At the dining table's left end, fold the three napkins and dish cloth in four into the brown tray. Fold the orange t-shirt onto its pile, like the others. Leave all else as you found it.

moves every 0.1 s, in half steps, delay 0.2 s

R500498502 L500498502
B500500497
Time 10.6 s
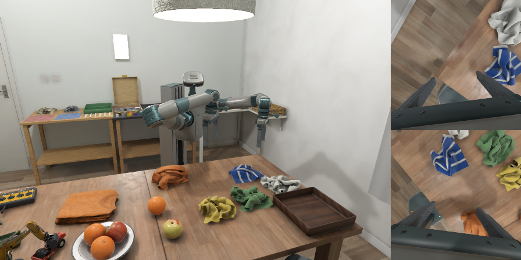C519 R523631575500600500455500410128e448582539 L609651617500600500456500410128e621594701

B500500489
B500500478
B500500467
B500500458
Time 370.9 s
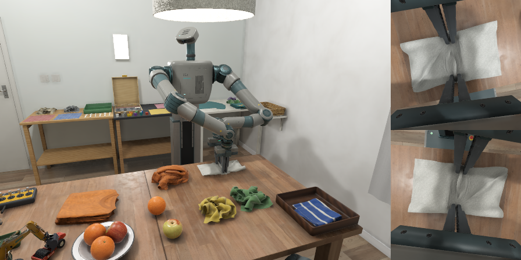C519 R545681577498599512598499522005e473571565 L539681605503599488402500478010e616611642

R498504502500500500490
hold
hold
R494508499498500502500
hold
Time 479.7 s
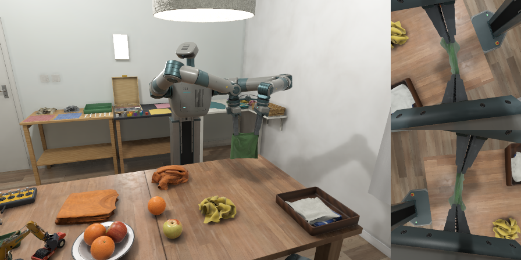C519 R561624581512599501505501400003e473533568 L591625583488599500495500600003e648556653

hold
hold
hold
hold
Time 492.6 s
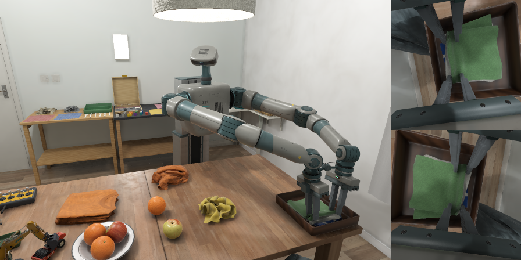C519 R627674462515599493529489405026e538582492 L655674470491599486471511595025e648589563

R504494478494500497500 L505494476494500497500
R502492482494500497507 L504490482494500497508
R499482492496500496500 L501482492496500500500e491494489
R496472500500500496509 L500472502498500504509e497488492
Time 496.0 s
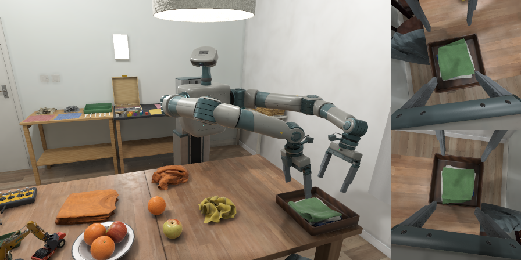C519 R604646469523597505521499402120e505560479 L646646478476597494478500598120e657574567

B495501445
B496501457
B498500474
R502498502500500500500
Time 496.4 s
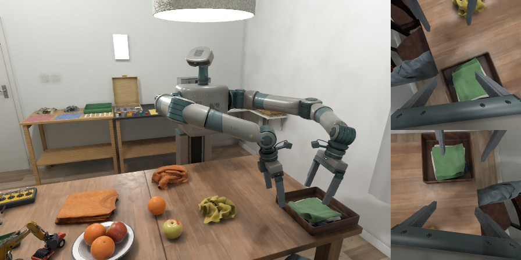C519 R577646457524597501505500400120e482560483 L620646460476597499494500600120e646574546

hold
hold
hold
L496496502
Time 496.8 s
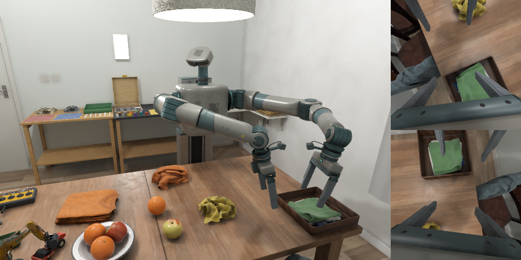C519 R575646456524597501504500400120e480560484 L618646458476597499496500600120e644574544

hold
hold
hold
R464488496500498500496 L475488511500484498492
R431476490500498502492 L452478519502470496484
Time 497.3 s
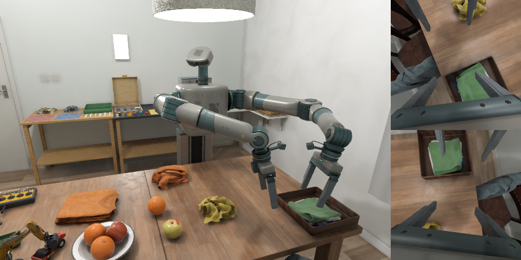C519 R575646456524597501504500400120e480560484 L618646458476597499496500600120e644574544

R403466485500498502500e419478489 L435472525503460494500
R395466488500496502496e412476492 L427472526503456492492
R394470490e414480494 L427474524503454492500
R396472490502496502496e414484498 L427480522503454494492
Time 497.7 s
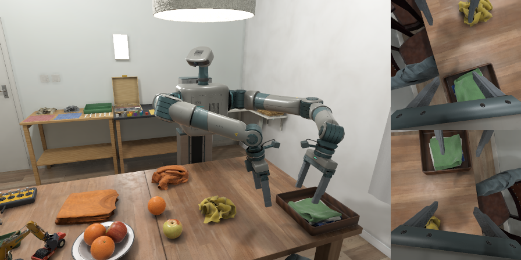C519 R564642454524597501505499400108e467556482 L610643461479598496478500598095e647570547

R398472493 L428482518503456494500
R396472494502496504496 L426484518505456494492
R396474498 L424486516505456494500e470470477
R394474498500496504496 L420490515503456494495
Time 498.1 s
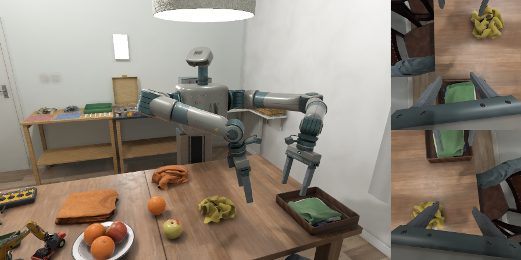C519 R543637453523597501507500400100e450552483 L596639465486599492449500586080e645565546

R393476500500500500500e410490514 L418496513502456496500
R393476502500502498497e405490519 L414500510504456496495
R391476506e399494525 L413502508506456499500
R388476510500504498497e398498529 L409502506506458499495
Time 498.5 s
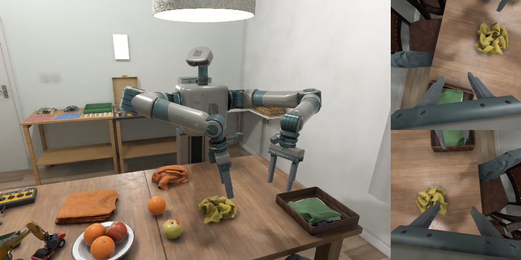C519 R525632452522598501508500400093e433550486 L582639467491599490428500570070e639560541

R386478513500504498500e395502534 L405504505506458499500
R383478517500504496496e395504540 L403506505504458498495
R385480521e396508545 L403508503504458498500
R387480521502504496497e400510549 L405508501504458498495
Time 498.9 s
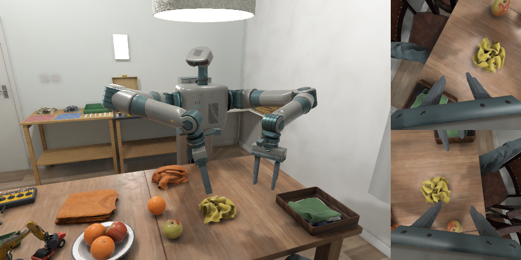C519 R507629454524597501506499400086e413549492 L567639468494600492414499551059e628558533

R391482524 L407510502506456499500
R393484524500504498497 L411512502506456499495
R399488525500504498500 L417512503504458496500
R405492525500504498500 L423512503504458496497
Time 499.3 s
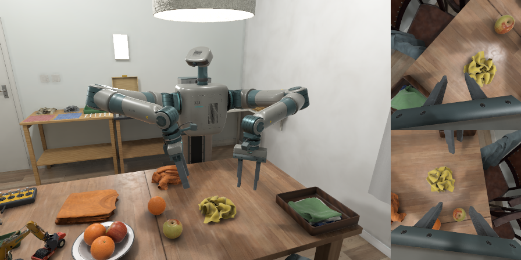C519 R485626458526596501503500400080e395551502 L548642468498600495403499524050e614557525

R411494524500504496500 L429514504504460498500
R415496525500504496496e433522555 L433516505502462500497e438510479
R419498525500504496500 L437520505502462502500e440510479
R423498525500504496500 L439522505502462502497
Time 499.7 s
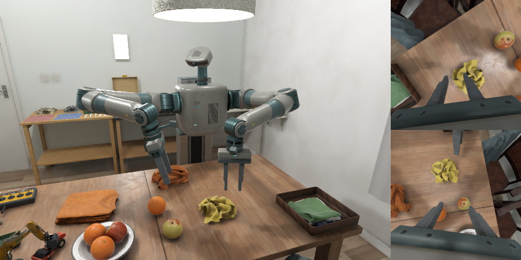C519 R470625461529596500501500400076e380556513 L536644468501600497400501502043e601559520

R424500528500504496500 L443526504502462502500
R427500526500504496496 L445528504500464500497
R429502526500504498500 L449530504500464500500
R432502529500504498500 L451534505502464500496
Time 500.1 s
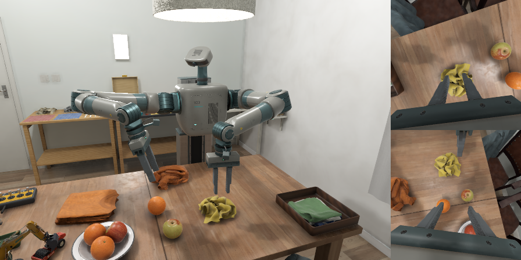C519 R456625466531595499498500400072e370561524 L526648468500600499402500479037e592561518

R436502529500504496500 L455536505502462502500
R443502528500504496500 L461534504502464502500
R461502522 L475524503500476502500
R483500512500502500497 L488512503
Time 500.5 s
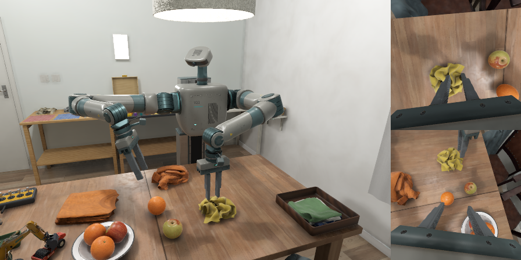C519 R444626470534594498496500400072e362567535 L517655469500600500410500457034e584565516

hold
hold
hold
hold
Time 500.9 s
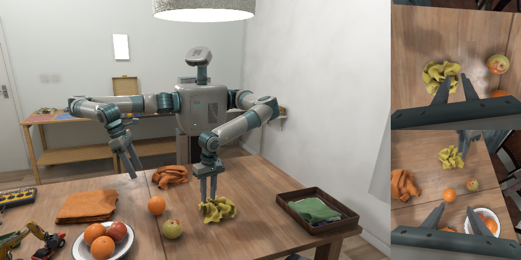C519 R440626472534594498495500400069e361569537 L514657469500600500413500450034e583567515

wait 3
R504498502 L506498503
R504500502
hold
L502498502
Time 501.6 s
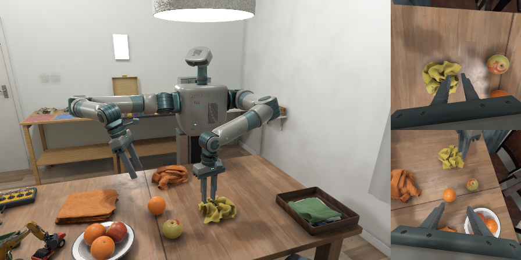C519 R440626472534594498495500400069e361569537 L515657469500600500413500451034e583567516

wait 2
L502520498500506498500
L501540494500512498497e478528496
L501556492500518498500e476538495
L501558492500520500500
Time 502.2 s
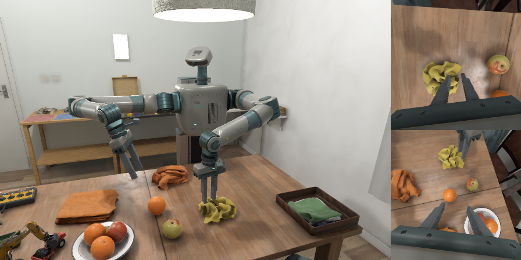C519 R440626472534594498495500400069e361569537 L515659468500600500412500452034e582569515

R502496502 L501558492500522500500
L501554494500520498500
L500538496
hold
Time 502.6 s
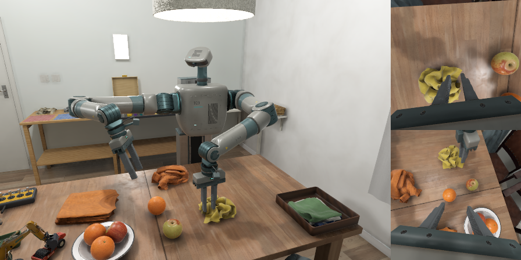C519 R441626472534594498495500400069e361569537 L515671466501600501406501465031e579576515

L502504502498502500500
L502498502
hold
L502498502
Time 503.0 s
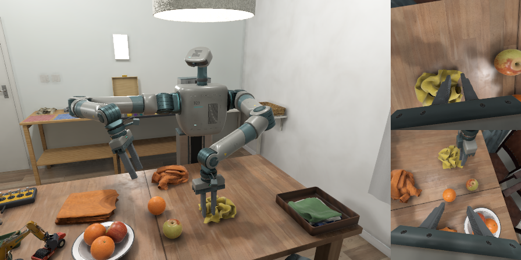C519 R440626472534594498495500400069e361569537 L515674466502600501406502467031e578578515

L502510502
L502524502
L500534502500502502500
L500536502
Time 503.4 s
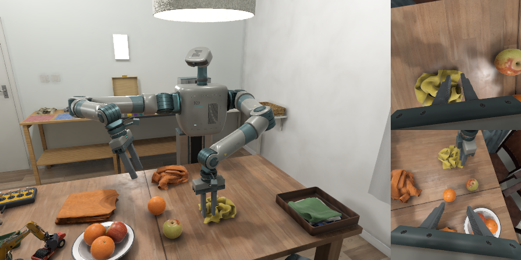C519 R440626472534594498495500400069e361569537 L515676466502600500406502467031e578579515

L500528502
L502518502
L502512502
L502508502500500500497e488508499
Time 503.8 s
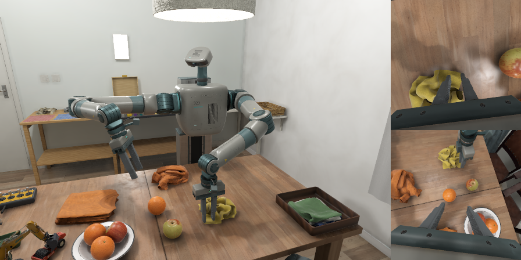C519 R441626472534594498495500400069e361569537 L515681466501600500405501468031e578583515

L500504502500500500508e486504498
L502502502
hold
L502502502500500500495
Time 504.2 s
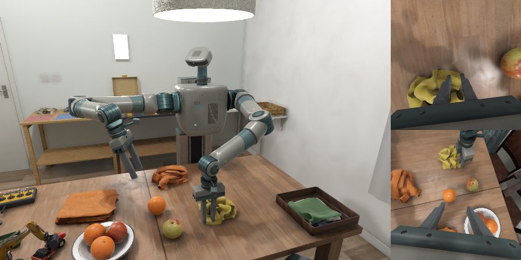C519 R440626472534594498495500400069e361569537 L515682466501600500405501468028e577583515

hold
hold
hold
L502502502500500500494
hold
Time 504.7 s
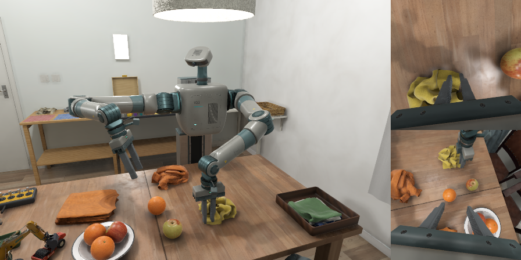C519 R440626472534594498495500400069e361569537 L515682466501600500405501468023e577583515

L502502502500500500495
hold
L502502502500498500494
L502502502500498500494
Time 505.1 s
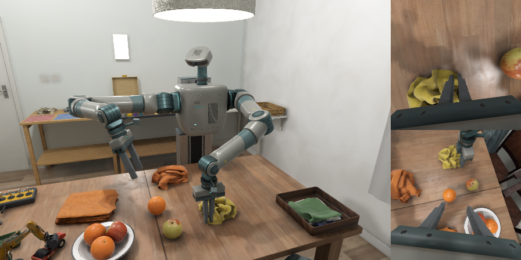C519 R440626472534594498495500400069e361569537 L515682466501600500405501468013e577583515

L502502504500500500495
hold
hold
hold
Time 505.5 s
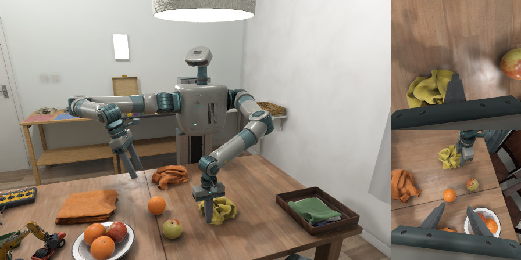C519 R440626472534594498495500400069e361569537 L515682466501600500405501468000e577583515

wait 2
L502496504
L502490504500498498500
L502484502
L502480502500500498517
L502482502
L500484504500500500522
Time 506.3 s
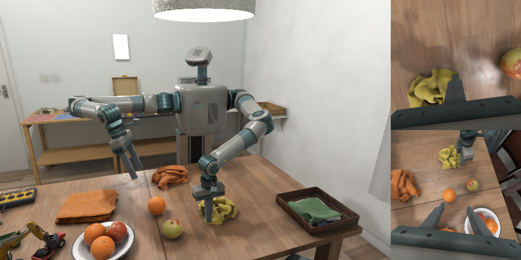C519 R441626472534594498495500400069e361569537 L515681466502600500406502467000e577582515

L500486502
L498486502
hold
hold
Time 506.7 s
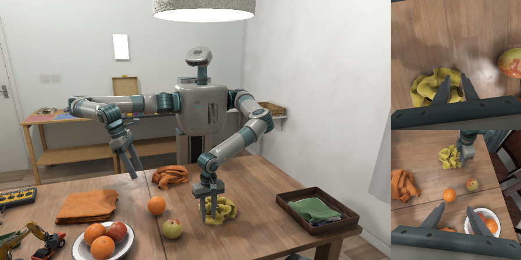C519 R441626472534594498495500400069e361569537 L515678466502600501405502467034e577581515

hold
L502496502
hold
L504498502500498500494
L510500503500486502500
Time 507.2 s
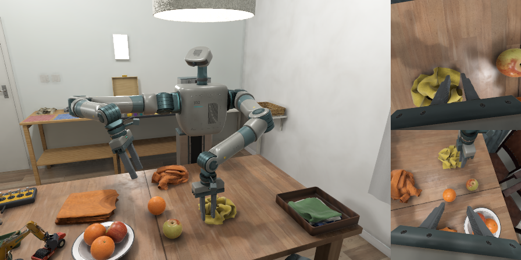C519 R440626472534594498495500400069e361569537 L514677466502600501405502467034e577580515

L518504502498476504500
L518508502498478504500
L512510503
L504512502
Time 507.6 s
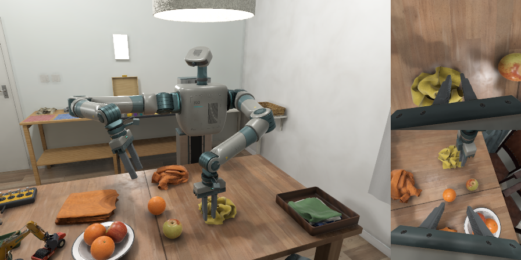C519 R441626472534594498495500400069e361569537 L517678466500600500410500457028e580581515

L500514502
L500514502
L502512504
L502508502e490506499
